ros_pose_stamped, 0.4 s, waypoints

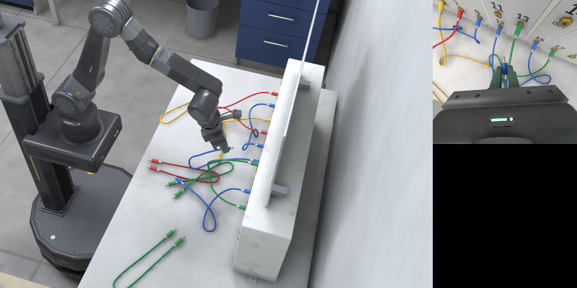R 631 -46 992, 33 18 -93, 46 -89 -1, 13. Base. Camera 805 -1040 2190, -13 64 -76, 96 27 6
pose: {position: {x: 0.6310, y: -0.0457, z: 0.9920}, orientation: {x: -0.954, y: -0.229, z: -0.185, w: 0.047}}
gripper: {position: 0.0126}
base: {forward: 0.0000, left: 0.0000, turn_left: 0.000}

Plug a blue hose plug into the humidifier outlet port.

pose: {position: {x: 0.6873, y: -0.1083, z: 1.0068}, orientation: {x: -0.981, y: -0.020, z: -0.191, w: 0.003}}
gripper: {position: 0.0001}
base: {forward: 0.0001, left: 0.0000, turn_left: 0.000}
